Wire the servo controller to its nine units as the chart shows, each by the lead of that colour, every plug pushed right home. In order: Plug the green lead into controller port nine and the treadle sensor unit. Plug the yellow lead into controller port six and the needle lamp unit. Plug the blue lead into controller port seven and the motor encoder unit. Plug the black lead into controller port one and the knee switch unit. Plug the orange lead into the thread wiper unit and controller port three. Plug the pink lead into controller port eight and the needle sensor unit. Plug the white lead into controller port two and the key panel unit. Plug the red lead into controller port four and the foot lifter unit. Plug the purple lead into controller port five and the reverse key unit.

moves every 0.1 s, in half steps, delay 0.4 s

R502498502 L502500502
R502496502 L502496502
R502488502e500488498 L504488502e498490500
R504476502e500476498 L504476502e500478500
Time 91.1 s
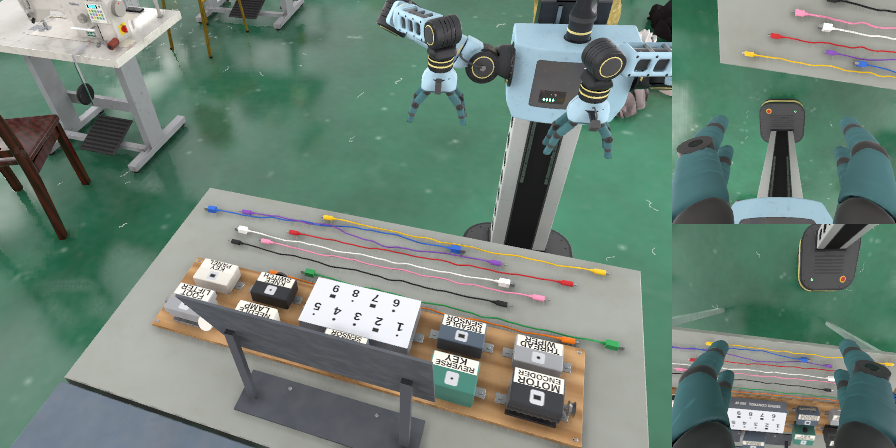C544 R549693541501600500598499480112t519434631i519566631m481566631r481434631e529658612 L625696504500600500402500520112t519566631i519434631m481434631r481566631e699653517

R504462502e500462498 L504464502e500464500
R504452502e500454498 L502452502e498456500
R502442502e502446498 L502442502e496450502
R502440502e502444500 L502440502e496448502
R502442502e502444500 L504442502e498448500
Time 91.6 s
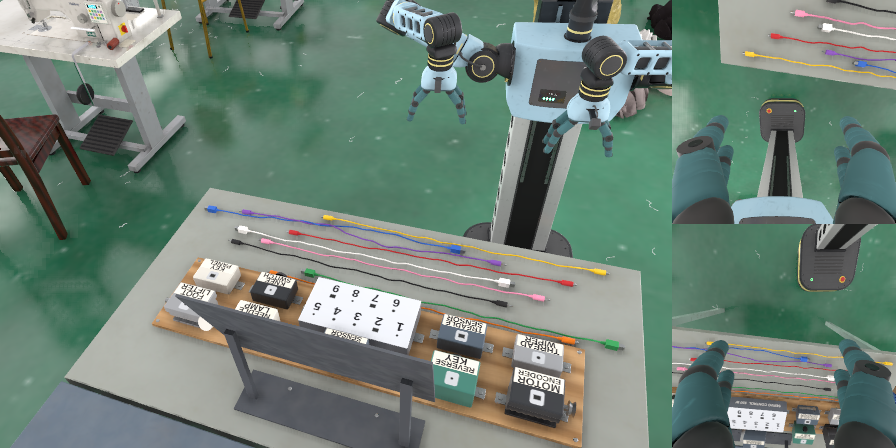C544 R548691541501600500598499480112t519434631i519566631m481566631r481434631e529655612 L625693504500600500402500520112t519566631i519434631m481434631r481566631e699650517

R504446502e500446500 L504446502e500448500
R504446502e500446500 L504446502e500448500
R504446502e500448498 L502446502e498448500
R502446502e500448498 L502446502e498450500
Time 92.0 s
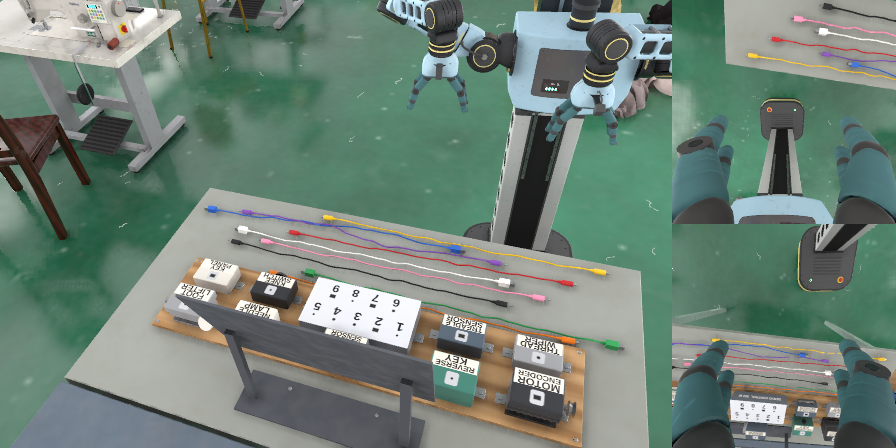C544 R548681541501600500598499480112t519434631i519566631m481566631r481434631e529645612 L625683504500600500402500520112t519566631i519434631m481434631r481566631e699641518

R502448502e500450498 L502450502e498450500
R502448502e500448500 L502448502e498452500
R504450502e500450500 L504450502e500452498
R504448502e500448500 L504448502e500450498
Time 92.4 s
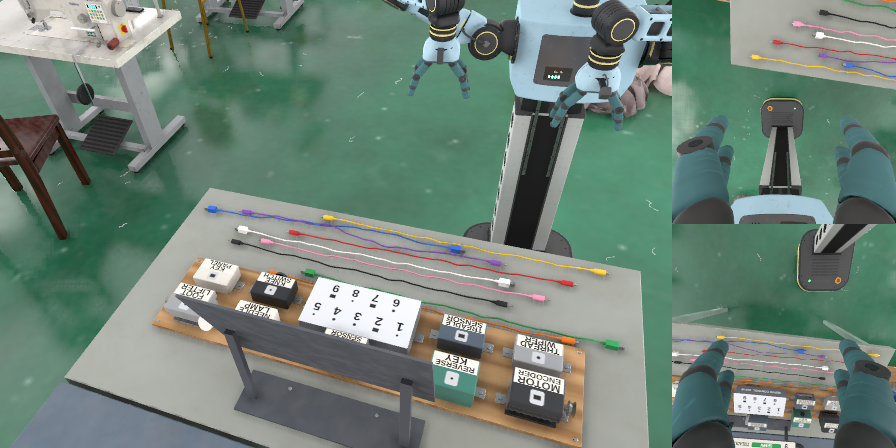C544 R549672541501600500598499480112t519434631i519566631m481566631r481434631e529636612 L625674504500600500402500520112t519566631i519434631m481434631r481566631e699631518

R504448502e500448500 L504450502e500448500
R502448502e500448500 L502448502e498448500
R502446502e500448498 L502448502e498450500
R502448502e500450498 L502448502e498450498
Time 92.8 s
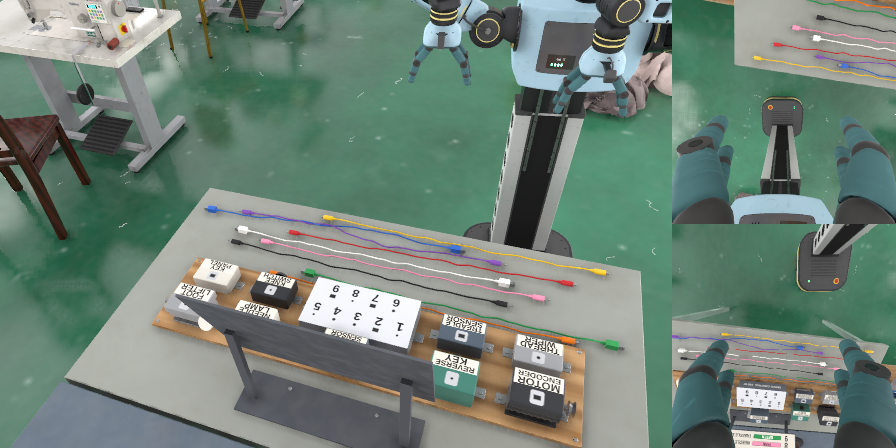C544 R548663541501600500598499480112t519434631i519566631m481566631r481434631e529627612 L625665504500600500402500520112t519566631i519434631m481434631r481566631e699623518

R504448502e500448498 L504448502e500450500
R504450502e500448500 L504448502e500450500
R504448502e500448500 L504448502e500450500
R502452504e498452500 L504452502e500452498
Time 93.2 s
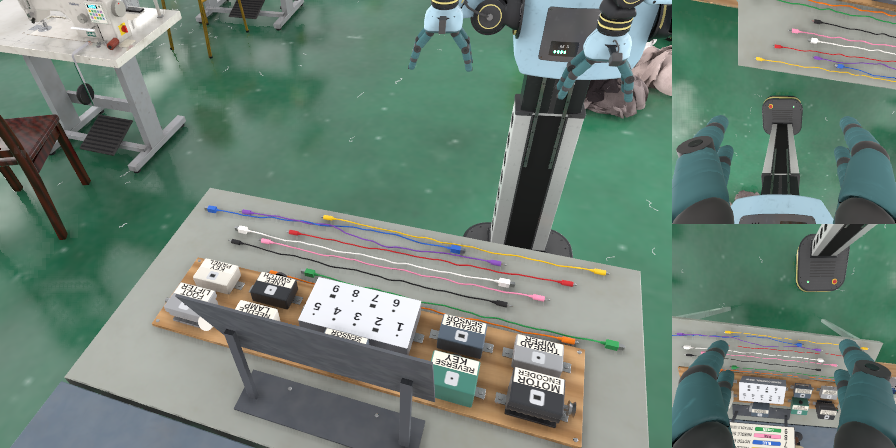C544 R548654541501600500598499480112t519434631i519566631m481566631r481434631e529618612 L625656504500600500402500520112t519566631i519434631m481434631r481566631e699613518

R502460504e496456500 L502462502e500454496
R502474502e496468500 L502474502e500468496
R504486502
hold
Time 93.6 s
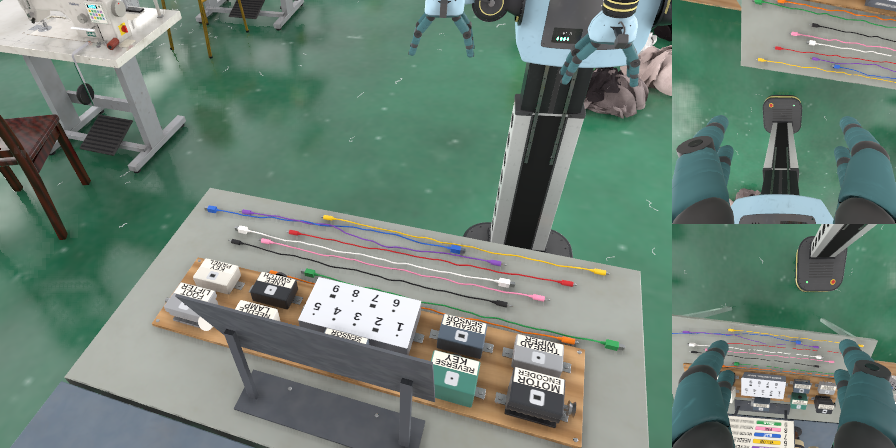C544 R549645541501600500598499480112t519434631i519566631m481566631r481434631e529609612 L625647504500600500402500520112t519566631i519434631m481434631r481566631e699604518

hold
hold
B503497499
B509492498
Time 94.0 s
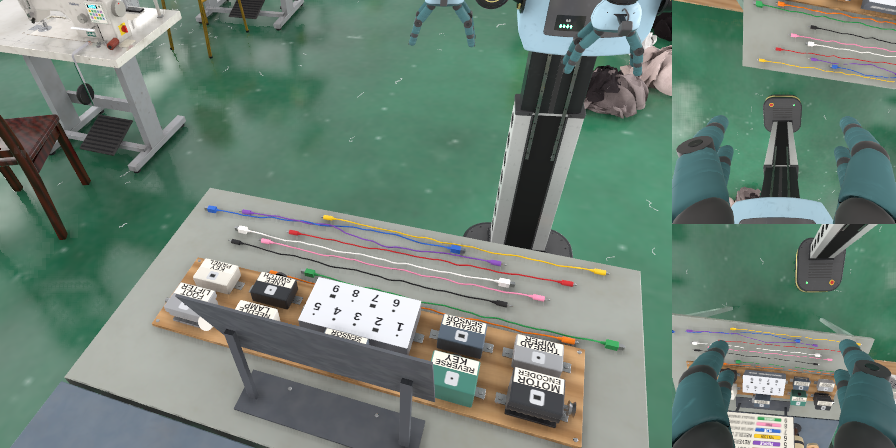C544 R548641541501600500598499480112t519434631i519566631m481566631r481434631e529605612 L625643504500600500402500520112t519566631i519434631m481434631r481566631e699600517

B516486497
B522480496
B527475495
B532470494
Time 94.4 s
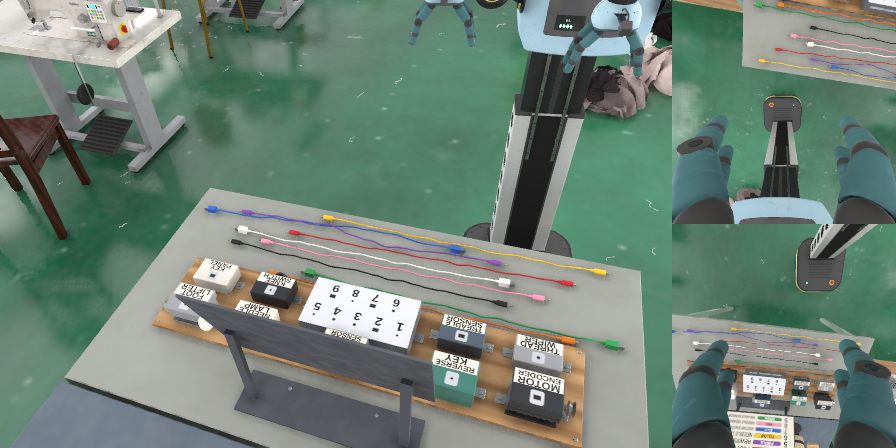C544 R548640541500600499598500480112t519434631i519566631m481566631r481434631e527605611 L624643503500600500402500521112t519566631i519434631m481434631r481566631e697600516

B537466493
B541462492
B545459491
B548456490
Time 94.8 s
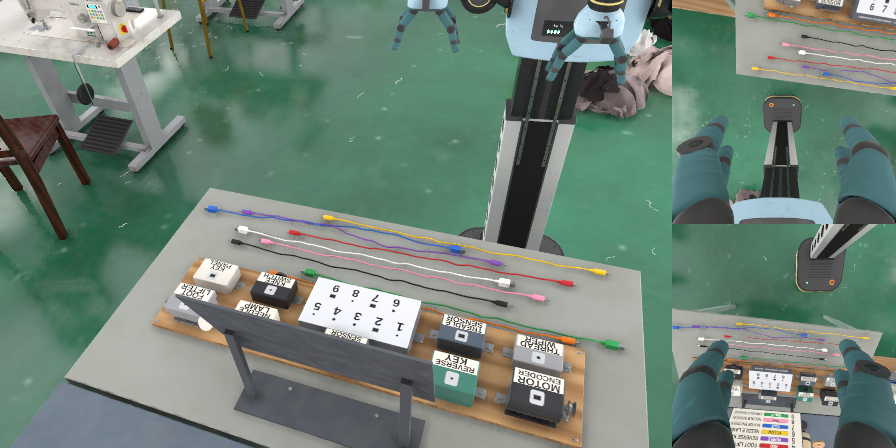C544 R536641534500600500598500478112t519434631i519566631m481566631r481434631e519605606 L612643496500600500402500522112t519566631i519434631m481434631r481566631e688600509

B550454490
B552452490
B553451489
R502498504 B553451489
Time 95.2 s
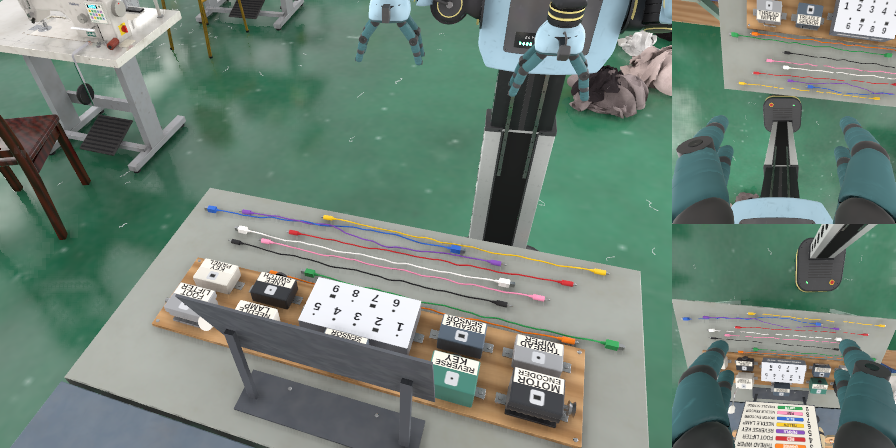C544 R511640521500600500597499476112t519434631i519566631m481566631r481434631e494605593 L586643480500600500403500524112t519566631i519434631m481434631r481566631e660600490

L504498504 B552452489
B551453490
B549455490
B547457491
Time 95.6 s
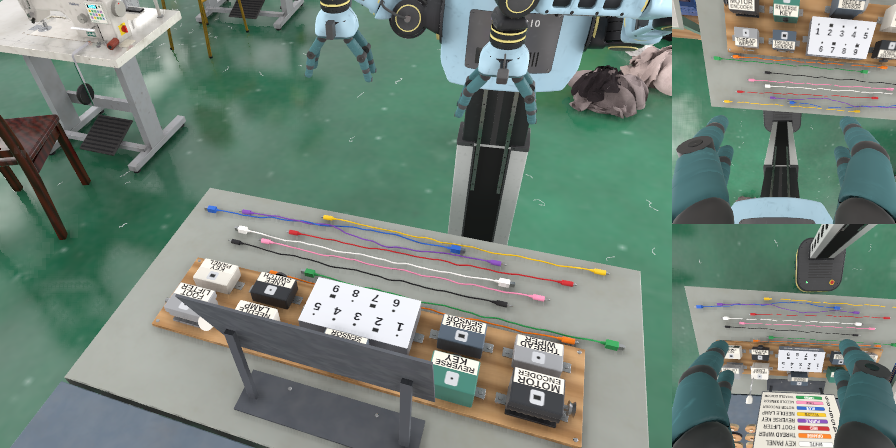C544 R487641509501600500596499473112t519434631i519566631m481566631r481434631e476605583 L560643467500600500404500527112t519566631i519434631m481434631r481566631e639600477

B544460491
B540464492
B535468493
B529472494
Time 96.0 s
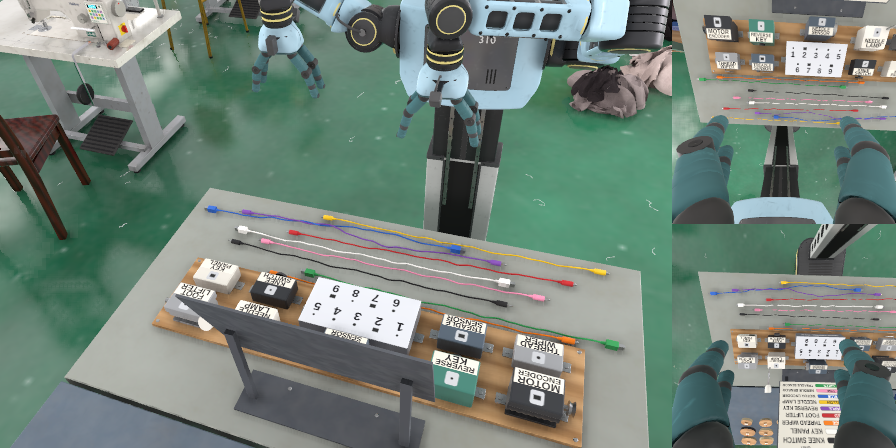C544 R457641496501600500595499470112t519434631i519566631m481566631r481434631e445605569 L529643451500600500405500530112t519566631i519434631m481434631r481566631e605600456

B524477495
B519483497
B513489498
B506494499
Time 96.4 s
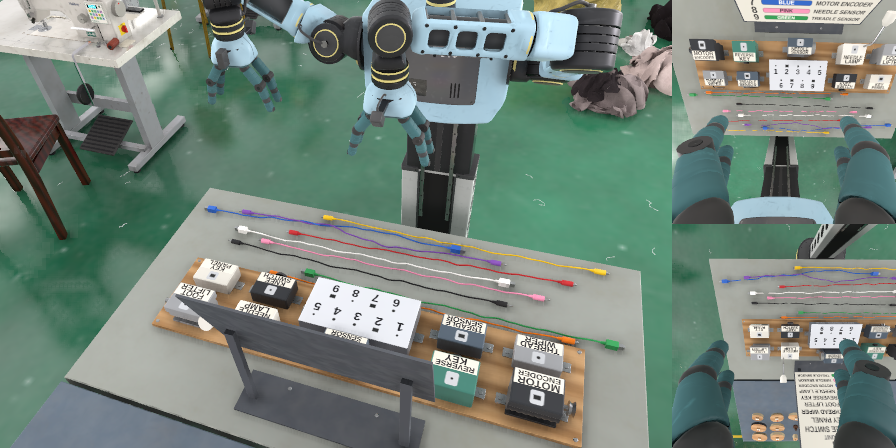C544 R437641487501600500595499468112t519434631i519566631m481566631r481434631e428605561 L508643441500600500405500532112t519566631i519434631m481434631r481566631e585600445

hold
hold
hold
hold
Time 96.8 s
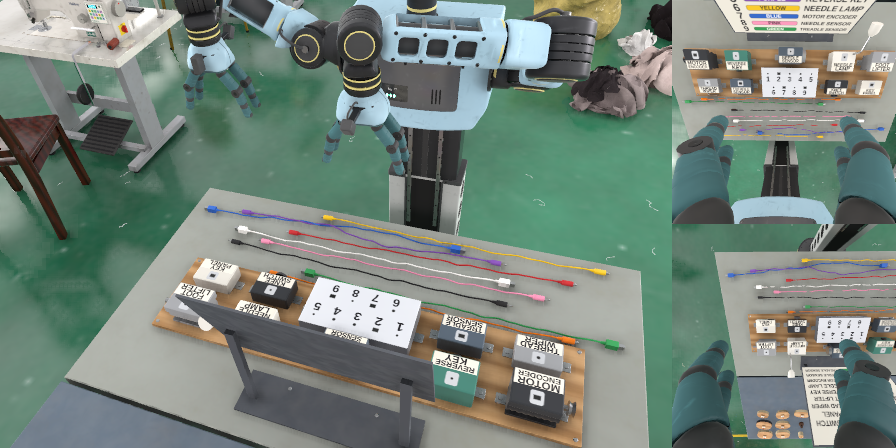C544 R430641484501600500594499467112t519434631i519566631m481566631r481434631e421605558 L501643437500600500406500533112t519566631i519434631m481434631r481566631e577600441

hold
hold
hold
hold
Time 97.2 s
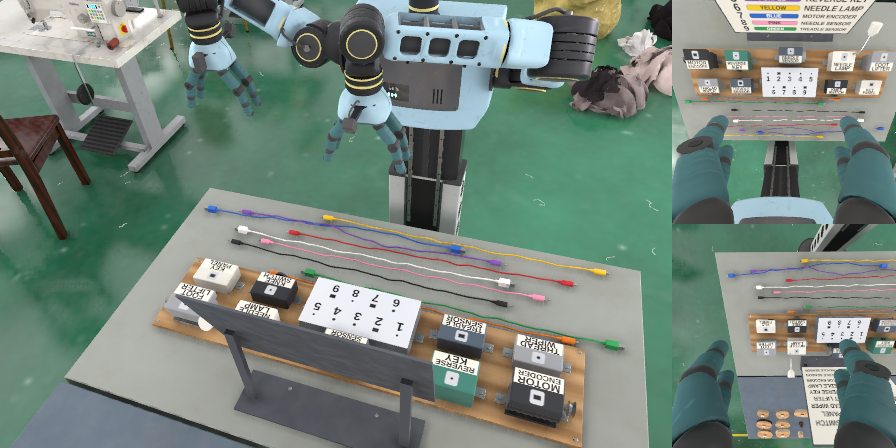C544 R431640485500600500594499467112t519434631i519566631m481566631r481434631e421605558 L502643438500600500406500533112t519566631i519434631m481434631r481566631e577600441

hold
Re494508494
Re486520490
R500502500t500503500i500497500m500497500r500503500e480530486 L502502500t500497500i500504500m500504500r500496500
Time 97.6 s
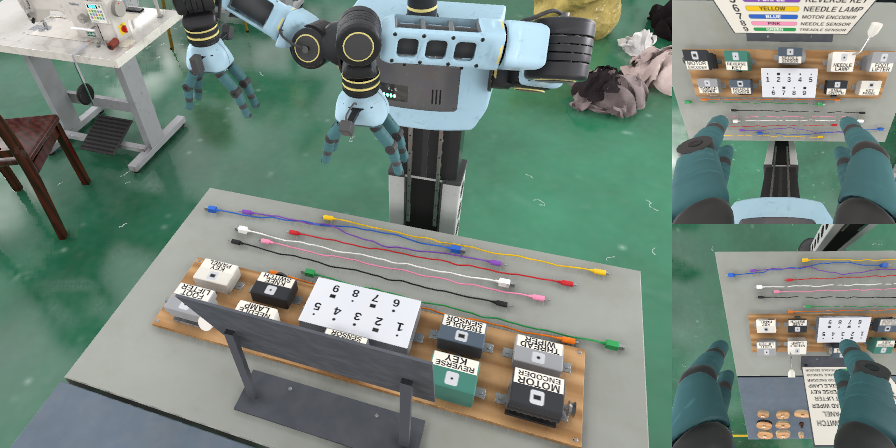C544 R430641485501600500594499467112t519434631i519566631m481566631r481434631e421605558 L501643438500600500406500533112t519566631i519434631m481434631r481566631e577600441

R492518502502500498500t500512500i500488500m500488500r500512500e484526492 L512510500498498500500t500488500i500512500m500512500r500488500
R484542504506500494500e492518502 L526520498496494498500t500488500i500512500m500512500r500488500
R478574508510498490500t500511500i500489500m500489500r500511500e498510510 L544534496492490496500t500489500i500511500m500511500r500489500
R474600512512498488500t500511499i500490499m500490499r500510499e494520508 L560548493486484494500t500489500i500511500m500511500r500489500
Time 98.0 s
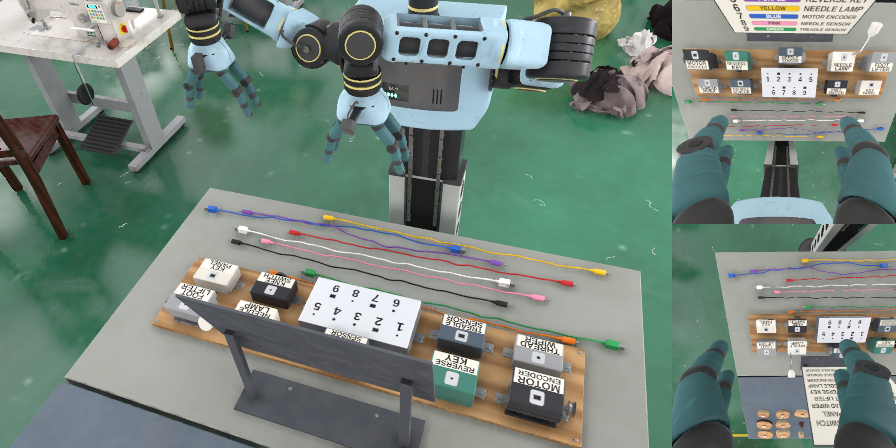C544 R430641485500600500594499467112t519435631i519565631m481565631r481435631e419608557 L501643438500600500406500533112t519565631i519435631m481435631r481565631e577600441

R478618514514494486500t500511500i500489500m500489500r500511500 L568556493484480492500t500489500i500511500m500511500r500489500
R486628516516492486500t500511500i500489500m500489500r500511500 L568558491482478490500t500489500i500511500m500511500r500489500
R500630516518488486500t500512500i500488500m500488500r500512500 L568558493482476490500t500489500i500511500m500511500r500489500
R512630516518484486500t500512500i500489500m500489500r500511500 L566558493482476490500t500489500i500511500m500511500r500489500
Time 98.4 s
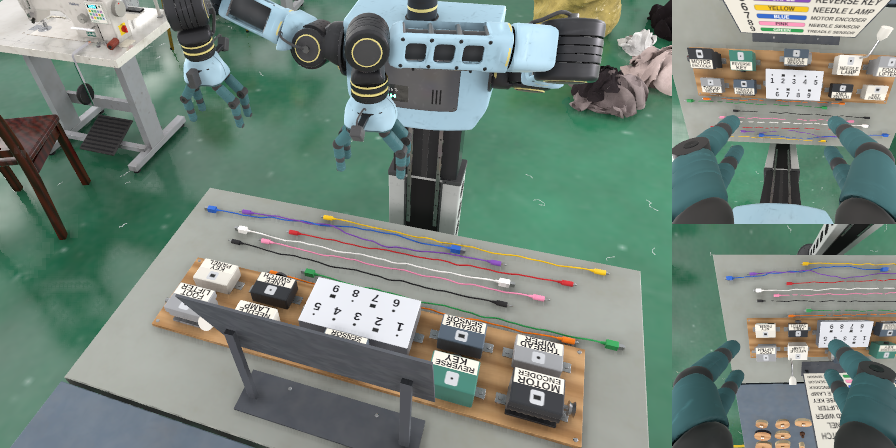C544 R426652486506600505595496468086t519450631i519552631m481552631r481448631e417612558 L507648437502600496404503528086t519551631i519449631m481449631r481552631e582601440

R526628518518480488500t500506500i500489500m500489500r500511500 L568558493482476490500t500490500i500511500m500511500r500489500
R538626520518476488500t500505500i500495500m500495500r500505500e474614474 L570558493480478490500t500495500i500505500m500505500r500495500
R548622522518472488500t500503500i500495500m500495500r500505500e482674472 L570556493480478490500t500497500i500505500m500505500r500495500
R556618521516470488500t500506499i500492499m500492499r500508499e496682472 L568556493480476490500t500495499i500507499m500507499r500493499
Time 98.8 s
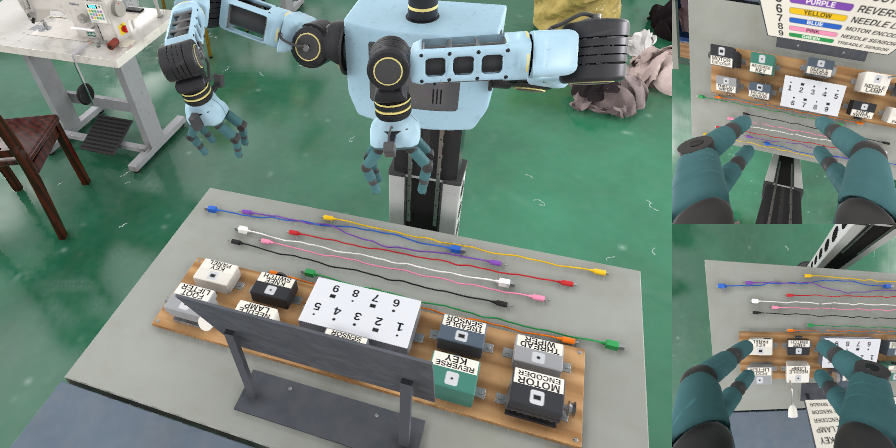C544 R425672488514598514596491472062t519462631i519540631m481540631r481460631e415618557 L517658435508599487402510515062t519538631i519460631m481460631r481540631e589601439

R566612523516466490500t500502500i500497500m500497500r500503500e508642470 L566556495482476490500t500499500i500503500m500503500r500497500
R574608525514462492500e512600468 L566558495482476490500
R578600525514460492500e514580464 L568558493482476490500i500499500m500499500r500501500
R580594527514458492500t500499500i500501500m500501500r500499500e516570462 L568558493480476490500
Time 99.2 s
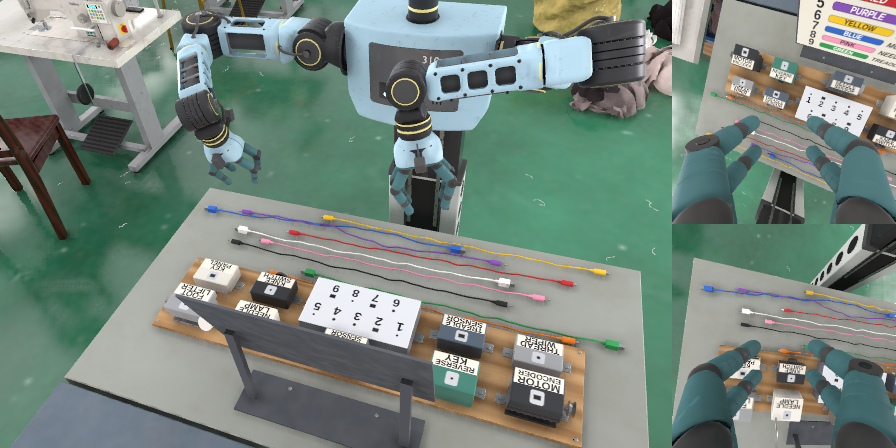C544 R432697492519594529598484487045t519470631i519531631m481531631r481469631e411644552 L531669433517595475401517498045t519530631i519469631m481469631r481531631e596602439

R578584527512456494500e516562460 L568558493480476490500
R574576529510456496500e516552458 L566558495480478490500
R570568529508456498500e516544456 L564558495482478490500
R564562529508456500500e516538454 L564558495482476492500
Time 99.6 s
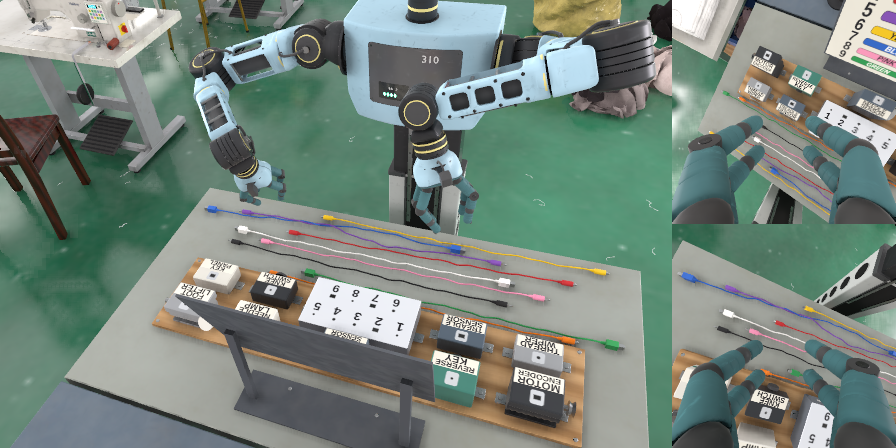C544 R445715496515589542597479509043t519470631i519530631m481530631r481470631e413660546 L542680431527591468404521481044t519530631i519470631m481470631r481530631e599604439

R560554527506454500500e519534450 L566560495480476492500
R554550523506454502500e519530448 L566560493480476490500
R548546520504454504500e519524444 L566558495480478490500e494538482
R542544520504456506500e521520440 L564558495480476490500e502550480
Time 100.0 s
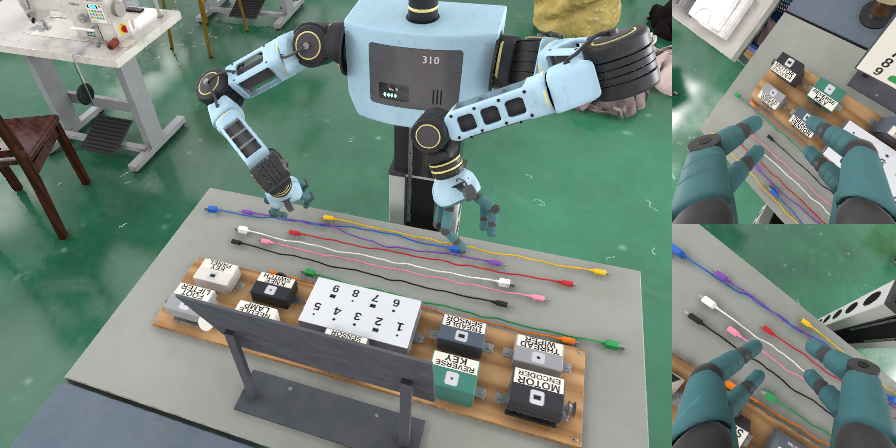C544 R457728501504586550591476533044t519470631i519530631m481530631r481470631e416668538 L553690429537585463409524465044t519530631i519470631m481470631r481530631e599606437

R536540516504456506500e521516438 L564558495480476490500
R532536512502456508500e523514434 L564560495480476490500
R526532508502456510500e527510430 L564558495480478492500e506556484
R520530504500456512500e529506426 L564560495482478492500e514564486
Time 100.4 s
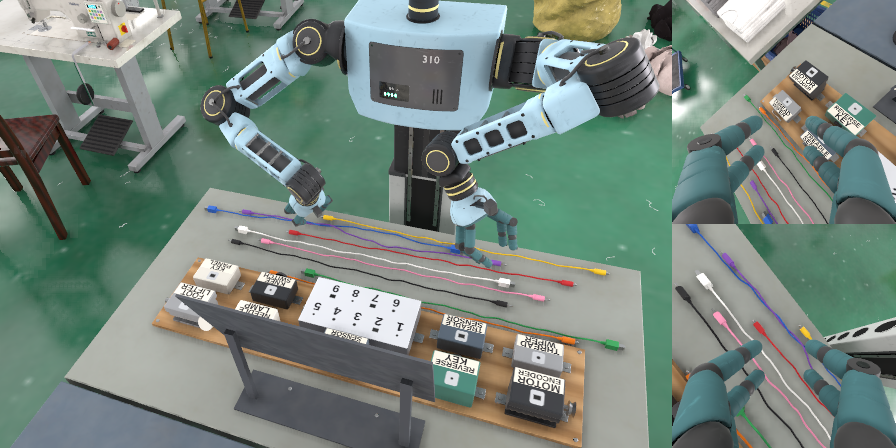C544 R465737505487584552579477557044t519470631i519530631m481530631r481470631e419673528 L565700428547578459417523449044t519530631i519470631m481470631r481530631e599613434

R514526498500456514500e533500422 L564558495482478492500e512562488
R510524494498458516500e537496420 L564560495480476490500
R506522488498458518500e543492418 L562560495480476490500
R502520482498460520500e551490417 L562560495480478492500e514566496
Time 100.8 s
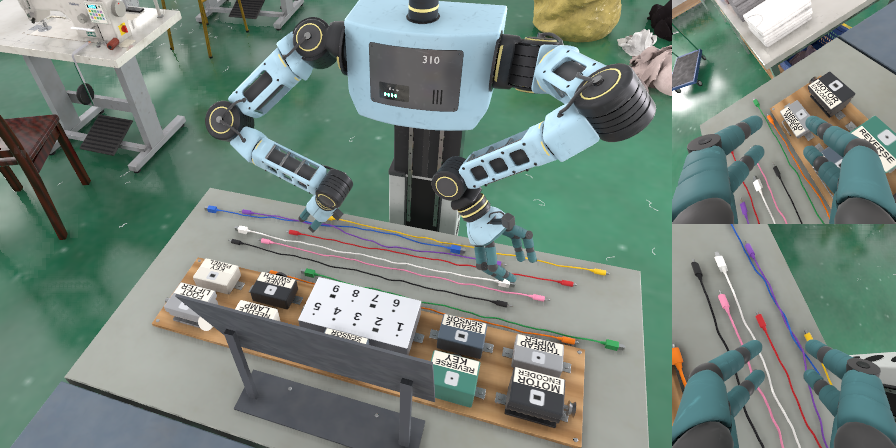C544 R469743506471582549564479574044t519470631i519530631m481530631r481470631e422675520 L575710426556571457425521437044t519530631i519470631m481470631r481530631e599619432

R500516476498460522500e557486415 L562558495480478492500e522568500
R498512472496462524500e561488425 L564560495480478492500e526570504
R494508468494462528500e559496441 L562560495480478492500e524570508
R492504464494464528500 L560560495482478492500e526570512
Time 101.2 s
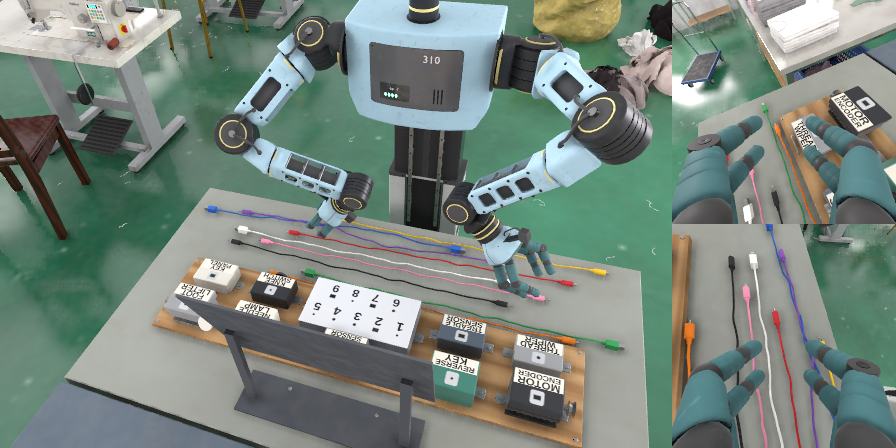C544 R471747504451579538545485588044t519470631i519530631m481530631r481470631e428675506 L586720425566562459437518425044t519530631i519470631m481470631r481530631e600630430

R494506458492464528500 L562560497482478492500e528570516
R497508450490464528500 L562560495482478492500e520564516
R501512442488464526500 L562562495482480492500e520564520
R505514438488464526500 L562564493484482494500e518560522
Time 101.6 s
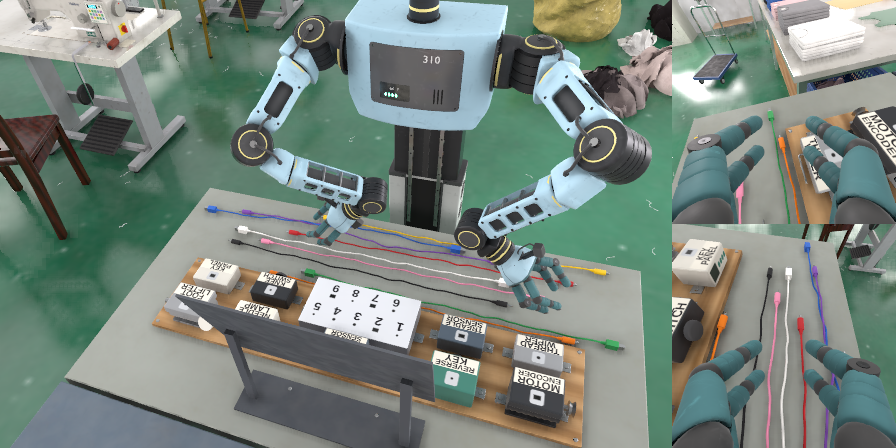C544 R469749498430569520522494597044t519470631i519530631m481530631r481470631e441674491 L599732423576553462450510414044t519530631i519470631m481470631r481530631e605645431

R511522438490464526500 L556568495488486496500e512558522
R513530442494466528500 L550572495492492498500e510558524
R512534456500474524500 L534562496494496498500e504552522
R510532472504482518500 L520548500
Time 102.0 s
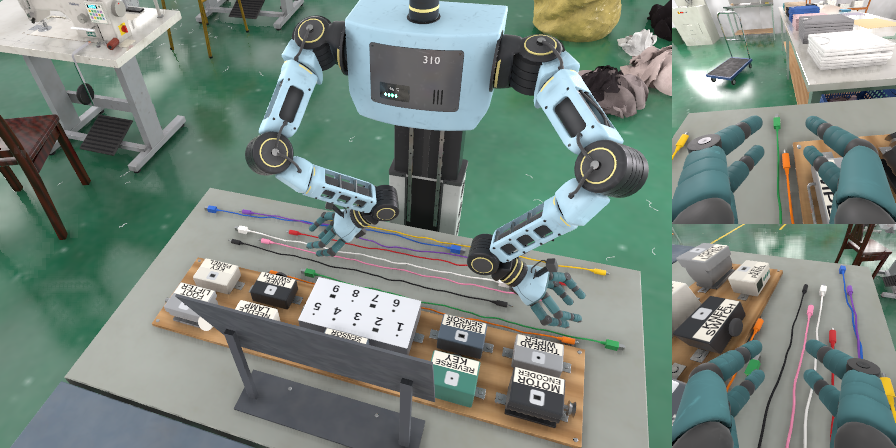C544 R468751489419558502504501600044t519470631i519530631m481530631r481470631e449675487 L608742422583546467461504408044t519530631i519470631m481470631r481530631e607654433

R508522488506490510500 L506528502
R502512498 L500514502
R500504502
hold
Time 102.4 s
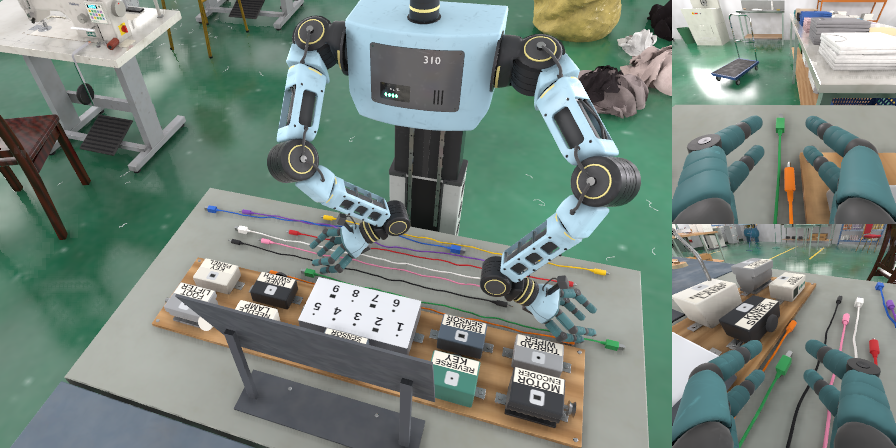C544 R471756478411543485484502599044t519470631i519530631m481530631r481470631e464680484 L617755421586542470467500406044t519530631i519470631m481470631r481530631e609666438

hold
L498500500502500500500m500505500
Lm500510501r500498500
Lm500510501r500491501
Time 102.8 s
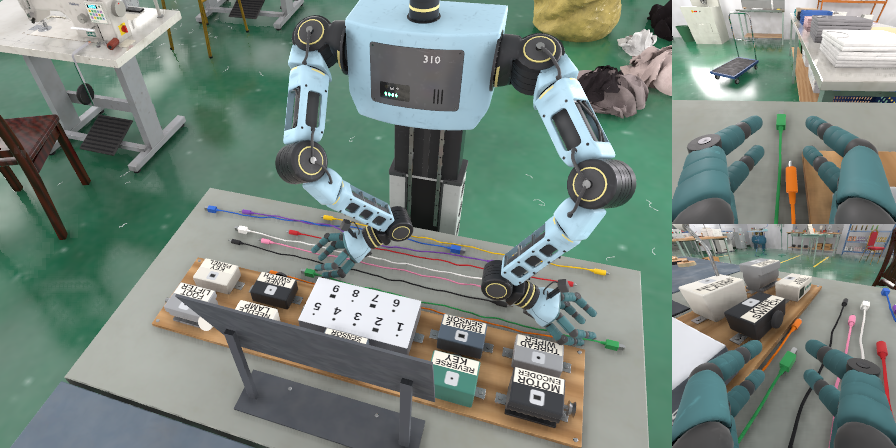C544 R471758478411542484482500598044t519470631i519530631m481530631r481470631e466681484 L618756421585542470467499406044t519530631i519470631m481470631r481529631e609667439

Lm500510500r500491501
Lm500511499
Lm500508499r500495500
Lr500495500
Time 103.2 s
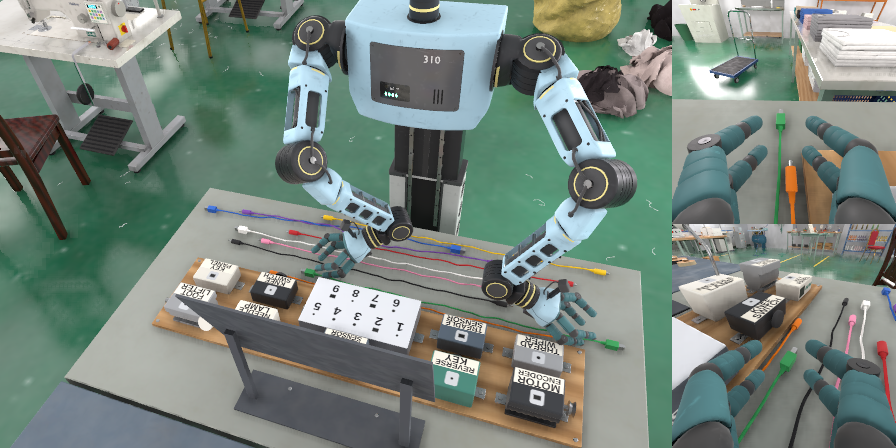C544 R471758477411542484482500598044t519470631i519530631m481530631r481470631e466681484 L618756421585543470467499406044t519530631i519470631m481475632r481528631e609667439

Lr500495500
hold
hold
hold
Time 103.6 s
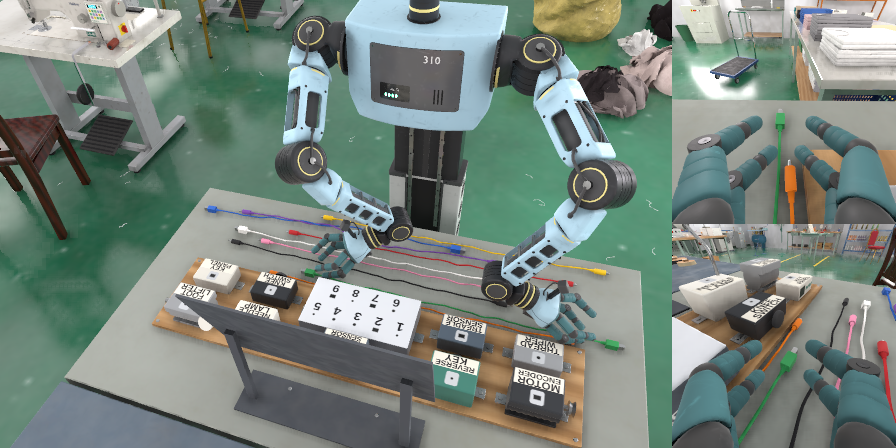C544 R471758477411542484482500598044t519470631i519530631m481530631r481470631e466681484 L617757421585543470467500406044t519530631i519470631m481487631r481519632e609667439

hold
L498496504
hold
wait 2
Rm500492500r500508500
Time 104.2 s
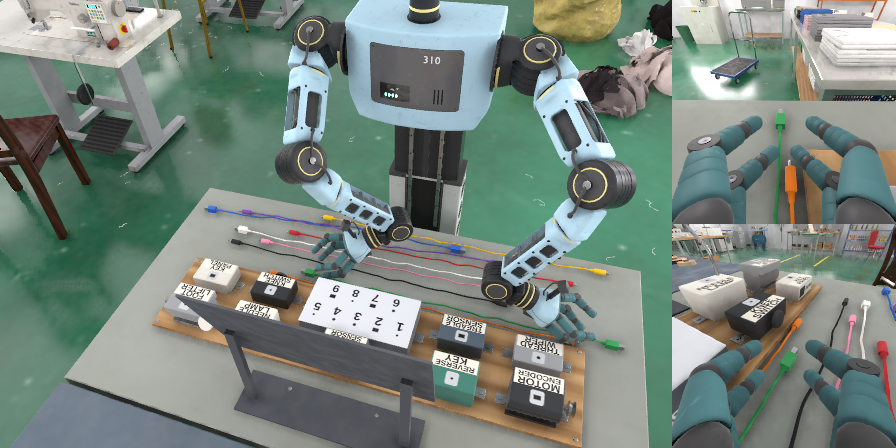C544 R471758477411542484482500598044t519470631i519530631m481530631r481470631e466681484 L617757421585543470467500406044t519530631i519470631m481487631r481515632e609667439

Rm500489500r500511500
Rm500489500r500511500
Rm500491500r500509500
Rm500494500r500506500
hold
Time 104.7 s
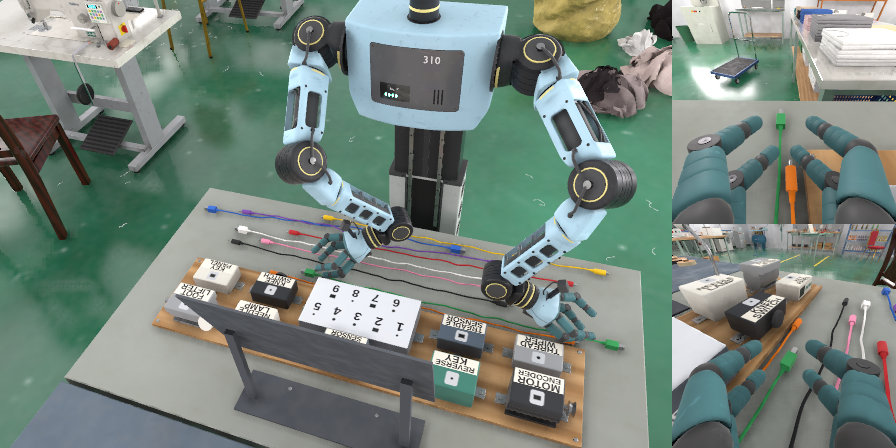C544 R471758477411542484482500598044t519470631i519530631m481525631r481475631e466681484 L617756421585543470467500406044t519530631i519470631m481487631r481515632e609667439

hold
hold
hold
hold
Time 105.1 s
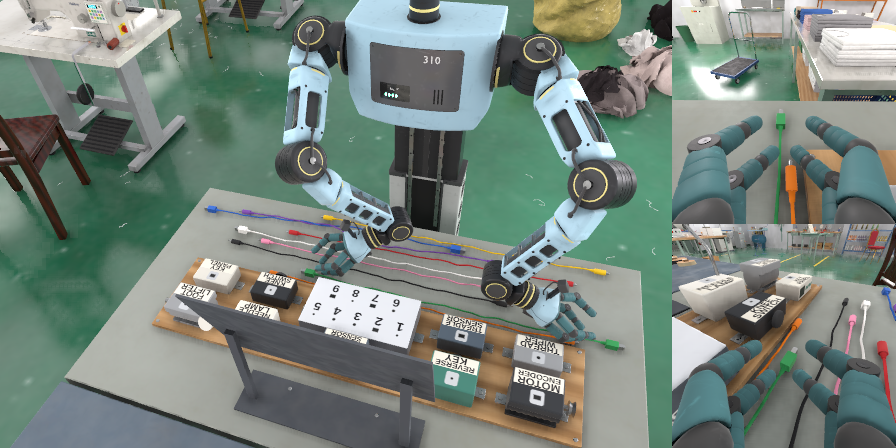C544 R471758477411542484482500598044t519470631i519530631m481516631r481484631e466681484 L617756421585543470467500406044t519530631i519470631m481487631r481515632e609667439

hold
R498500504
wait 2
R486508496500498500500 L520504498
R474516490500496498500 L544512492
R470526492 L562516489e534506516
R476530500 L562518489e534508518
R486528504 L548524492500502500500
R494520504 L530528494
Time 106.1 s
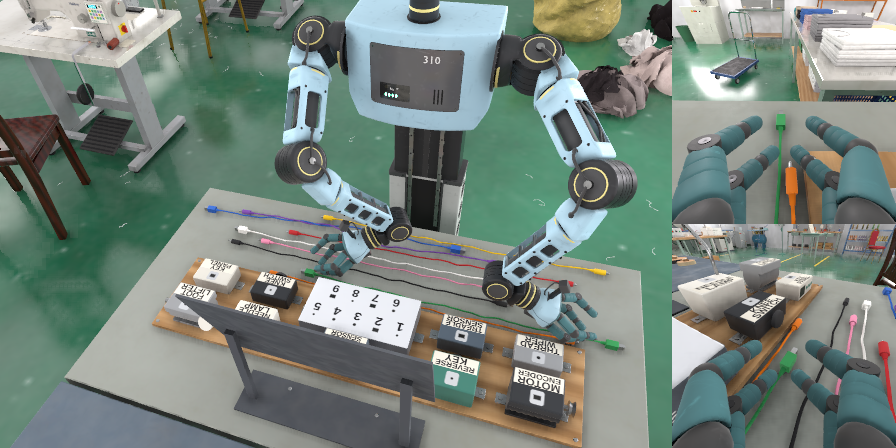C544 R469759477411542483481500598044t519470631i519530631m481515631r481485631e465681485 L620757420585542470467500406044t519530631i519470631m481487631r481515632e610667439

L514526498
L502518500500500500500
hold
L498504502
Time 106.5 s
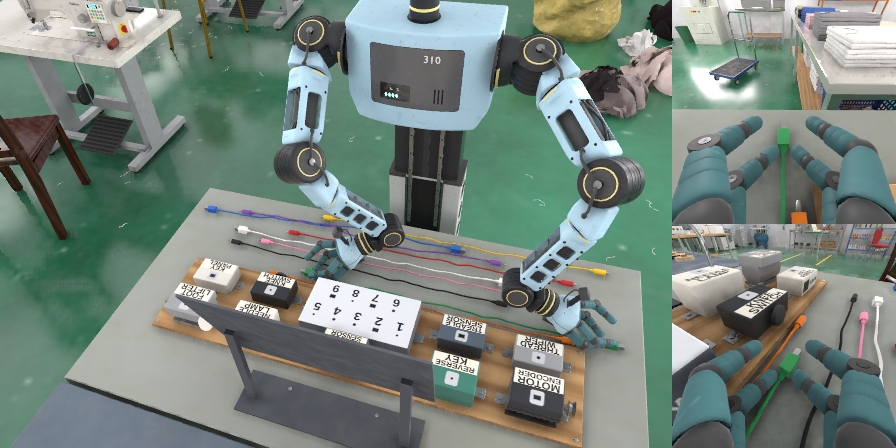C544 R466764476411542482480500598044t519470631i519530631m481515631r481485631e465682486 L630762418585542470466500406044t519530631i519470631m481487631r481515632e614669442

R500506502m500500499
hold
hold
hold
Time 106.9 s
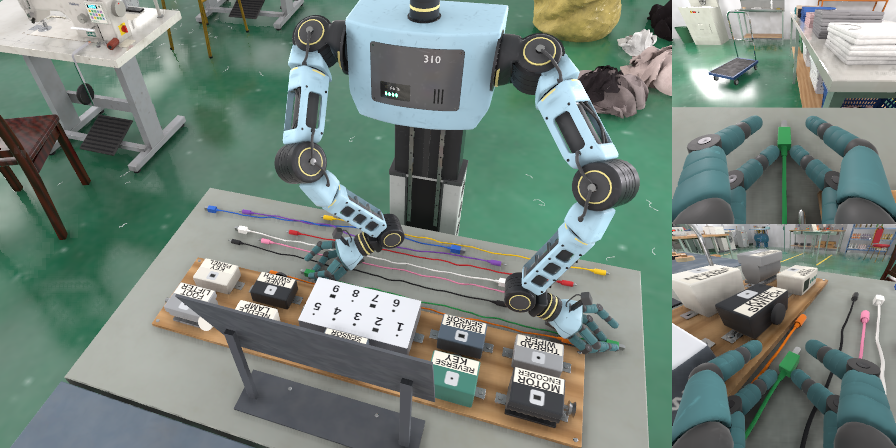C544 R466764476411542482480500598044t519470631i519530631m481515631r481484631e465682486 L630764418586542470467500406044t519530631i519470631m481487631r481515632e613671442

R498506498 Lm500501500
R496506496
hold
Rm500499501
Rm500497501r500496501
Rm500496502r500495502
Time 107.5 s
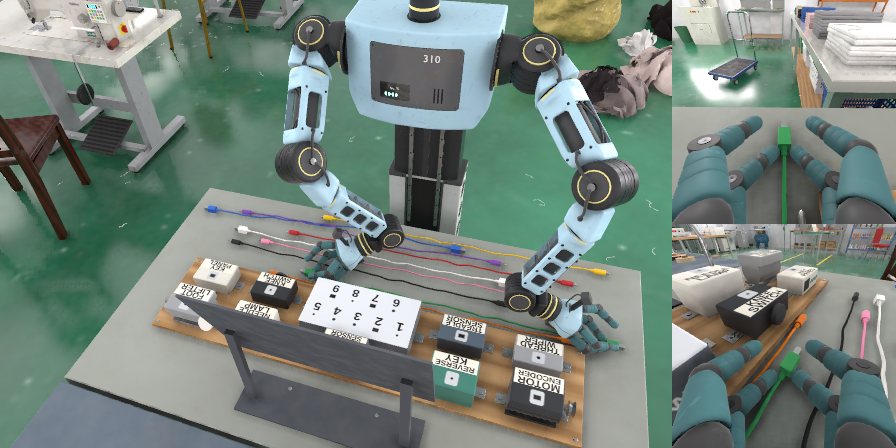C544 R466764476411542482480501598044t519470631i519530631m481516630r481486631e465682486 L630764418586542470467500406044t519530631i519470631m481488631r481515632e613671442

Rm500495501r500493502
Rr500492503
hold
R498506500
